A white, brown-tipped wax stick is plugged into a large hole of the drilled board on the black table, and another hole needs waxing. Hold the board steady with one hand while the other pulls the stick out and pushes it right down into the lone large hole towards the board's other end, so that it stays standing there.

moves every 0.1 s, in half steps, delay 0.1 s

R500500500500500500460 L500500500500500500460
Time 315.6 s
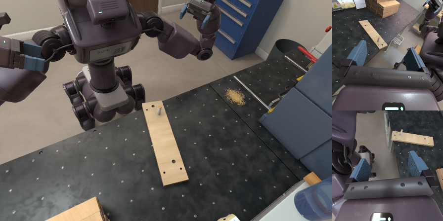C553 R413618381582546534548478415094e336674361 L541612459457524413410490542094e577685511

R515500498502502501460 L501508491504500500460
R536498494506504506460 L499518478509502501460
R563498489508508510460 L500530462517504503462
R585500484510512511460 L498540450521506504500
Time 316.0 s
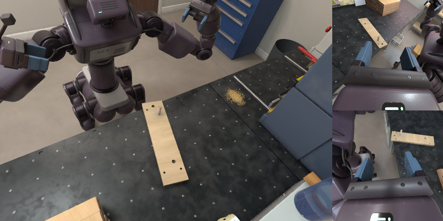C553 R420618380581548533546483413063e335669360 L541616455456529415410487542057e577686512

R601506480513512510460 L497548440526504504500
R611514479513512510460 L494554433527504505500
R605520477511512509460 L492552436526502504500
R590522480508512507500 L491544445522500502500
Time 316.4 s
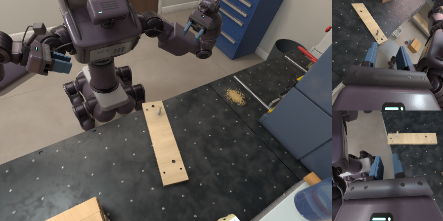C553 R438620377580551532541492409018e335655356 L540624443452541422412477542048e578684513

R576522483504510505500e502400497 L490536454518500501500
R569524483503508502500e514420492 L491534457516500500500
R565526481503508502500e534466474 L492534460516498500500
R564530480503506502500e560516455 L490532459516496500500
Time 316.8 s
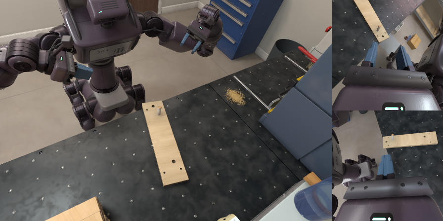C553 R453625373580553528535497407000e336635354 L538632434452550428413471539048e579680513

R568534480503506502500e572530450 L488534455517496499500
R580542481502508504500e585534449 L483540447518496497500
R592552479502508504500 L478546440519494495500
R598566473502508504500 L472554434520492494500e525444463
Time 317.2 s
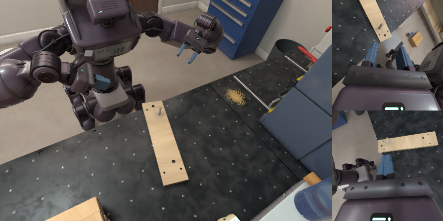C553 R470634369580555526531500405000e355642342 L534641422455561435411467531048e584671509

R597572472500508504500 L468554434520490491500e526440450
R592574476498508503500 L464550440520488486500e524442437
R589576477498508503500 L462548444518486483500
R586582475499508502500 L459550445515486479500
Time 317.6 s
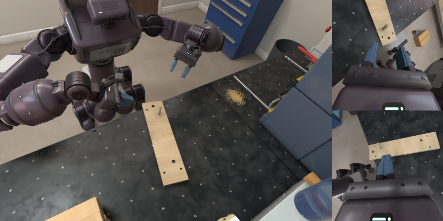C553 R486647364579557522527500404000e368649337 L528650411464572441407470521048e588662501

R583588475499508502500 L455552447514486478500
R581590479498508503500 L455550451514488478500
R577590481496508502500 L456548457513488475500
R568588485496508502500 L462546463513490475500
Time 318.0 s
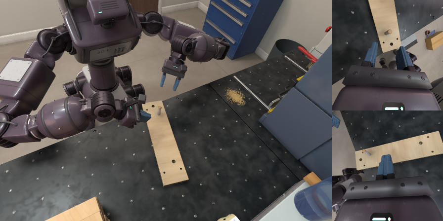C553 R503665360579559518522500402000e383660336 L519661400481582447402483510048e588659480

R558586486498508503500 L469546467512492477500
R547574491500506504500 L479544473510494483500
R537562497501506503500 L486540480510494487500
R523542500501506503500 L494530487507496492500
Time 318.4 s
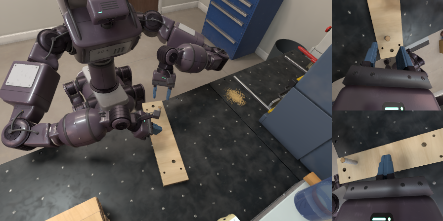C553 R514681358578561514518499402000e393669338 L514671393496588453400497504048e583661461

R513528501 L496520491505498496500
R507512500
hold
L500500500
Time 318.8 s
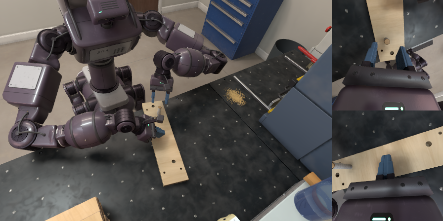C553 R516685358578561512516500401000e397673339 L513674392499590456400500502048e581663457

hold
hold
R500508500
R500520500
R500526500
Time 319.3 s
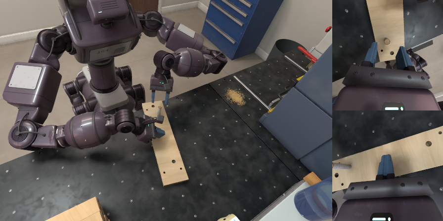C553 R516686358578561512516500401000e397673339 L513674392499590456400500502048e581663457

R500520500
R500514500
R499514502
L501502498
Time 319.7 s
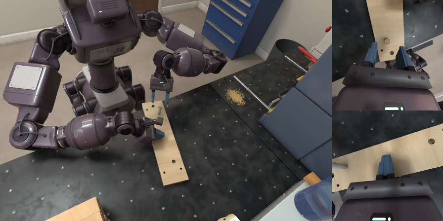C553 R516689358579561512516499401000e396675340 L513674392499590456400500502048e581663457

R500516500
hold
hold
L502514489500498500496
R501518498 L504530482500498500489
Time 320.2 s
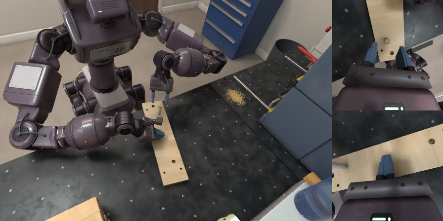C553 R516689358579560512516499401000e396675340 L513675391499590456400500502048e581664457

L503544476
L504546474500502500483
R500516500 L503542476
L503532480500500500496
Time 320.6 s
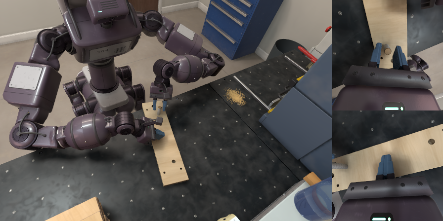C553 R516689358579560512516499401000e396675340 L513683387499590456400500502031e580668457

L501520487
L500512493
hold
hold
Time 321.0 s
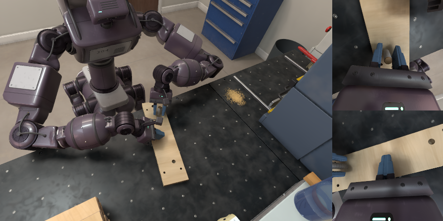C553 R516689358579560512516499401000e396675340 L513687385499590456400500502027e579671457

hold
L501500498500500500473
hold
hold
L501500498
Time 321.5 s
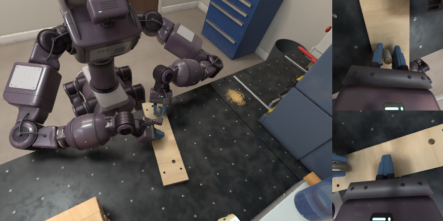C553 R516689358579560512516499401000e396675340 L513687385499590456400500502019e579671457

hold
hold
L501498498
R500518500 L501492498
L501484498
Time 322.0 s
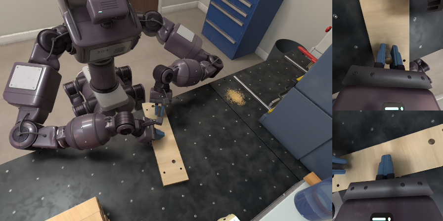C553 R516689358579560512516499401000e396675340 L513687385499590456400500502014e579671457

L501478498
L507476497500502500500
L518474494500506500500
L531474484500512500500
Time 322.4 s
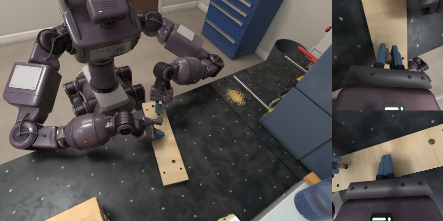C553 R516689358579560512516499401000e396675340 L515682385498590456400500504014e580668457

L546476467500518500500
L557482445500522500500
L560488429500524500500
L555494417500526500500
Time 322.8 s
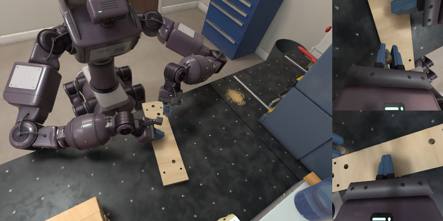C553 R516689358579560512516499401000e396675340 L523678377493590457401500516014e582664459

L549496408498528499500
L542500404498528499500
L534502401498528499500
L525506401501528498500
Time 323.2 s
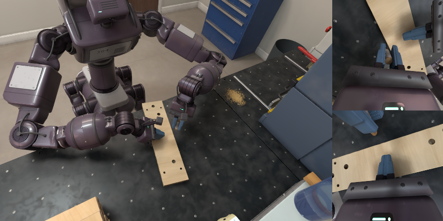C553 R516689358579560512516499401000e396675340 L533677360484590459406500535014e580663453

L517506398501528498500
L505508403500526500500
L496512411498524499500
L486514426498520499500
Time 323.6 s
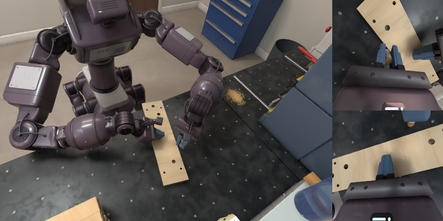C553 R516689358579560512516499401000e396675340 L535678338476590463416499554014e570661435

L479516443498516499500
L477516465500510500500
L481514481500508500500
L489508491
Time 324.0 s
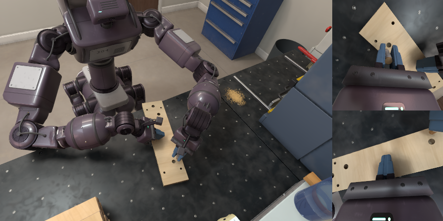C553 R516689358579560512516499401000e396675340 L531681330473590465421500561014e564661428

hold
L499502497
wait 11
L502504497
hold
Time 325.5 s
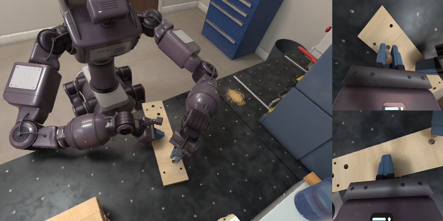C553 R516689358579560512516499401000e396675340 L531681330473590465421500562014e564661427

hold
hold
L498504499
L495506497
L492508493
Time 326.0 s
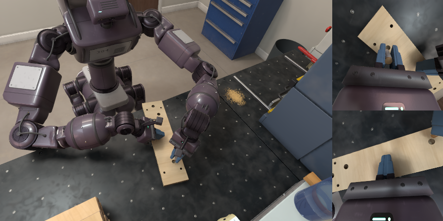C553 R516689358579560512516499401000e396675340 L530681329473590465421500562014e564661427

L492508493
L494510494
L498514499
L501516498
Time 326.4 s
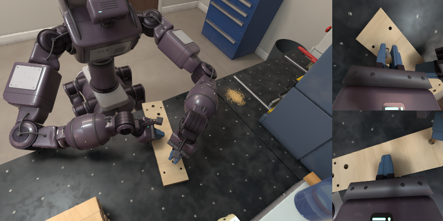C553 R516689358579560512516499401000e396675340 L529683328473590465421500562013e563661426

L501516498
L501514498
L500514500
L501512498
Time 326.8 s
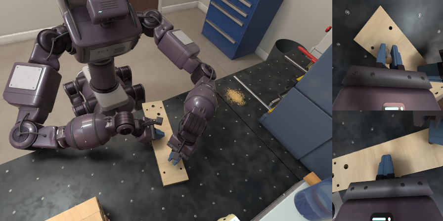C553 R516689358579560512516499401000e396675340 L529686329473590465421500562014e563663427

L501512498
L501512498
L503512499
L501512498
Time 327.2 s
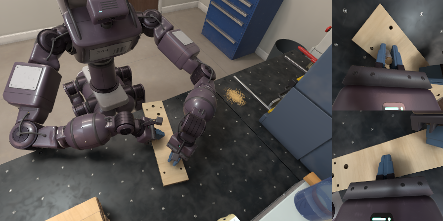C553 R516689358579560512516499401000e396675340 L529687329473590465421500562014e563664427

L501510498
hold
hold
L501502498
hold
hold
hold
L501502498500500500527
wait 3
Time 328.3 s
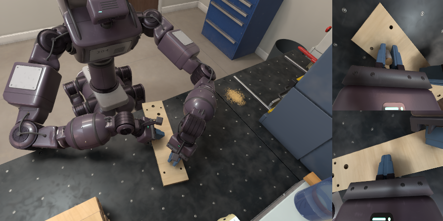C553 R516689358579560512516499401000e396676340 L529688329473590465421500562014e563664427

hold
hold
R498514499 L503500499
R497500498 L508486507
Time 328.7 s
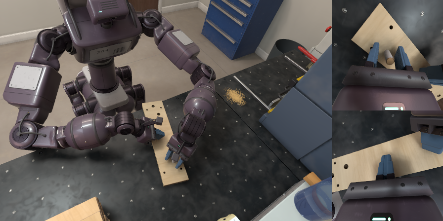C553 R516689358579560512516499401000e396675340 L529688329473590465421500562041e563664427

R492480498 L516466517
R479448496 L529440534
R458422496 L537424551
R440422491 L544428559
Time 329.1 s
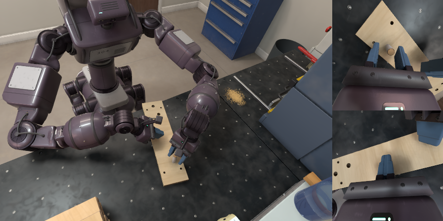C553 R514684357578561512516500401000e395673339 L532681332473590465421500562041e566661430

R434438490 L544448555
R442456488 L540470545
R458470493 L528480535
R476486497 L515492521
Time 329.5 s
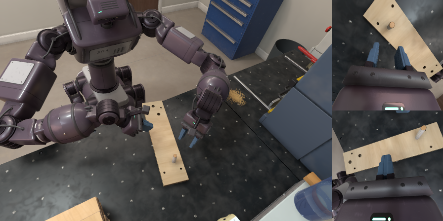C553 R502670355578561512515500401000e384664337 L541669343473590465421500562041e574656439

hold
hold
hold
hold
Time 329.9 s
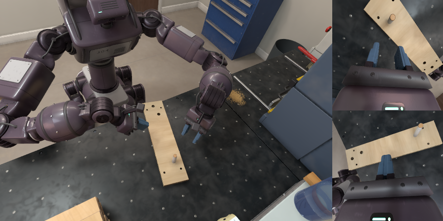C553 R499669355578561512516500401000e381663337 L543667345473590465421500562041e576655441

hold
hold
R501506498
hold
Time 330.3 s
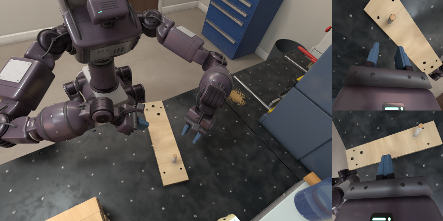C553 R499668355578562512516500401000e381663337 L542667345473590465421500562041e576655441

hold
hold
hold
hold
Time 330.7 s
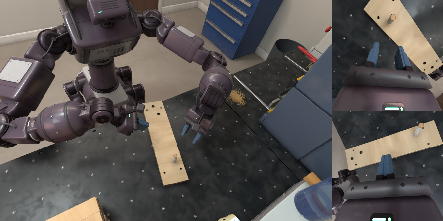C553 R499669355578562512516500401000e381663337 L543667345473590465421500562041e576655441

hold
hold
hold
hold
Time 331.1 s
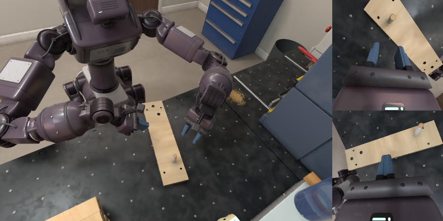C553 R499669355578562512516500401000e381663337 L543667345473590465421500562041e576655441

done
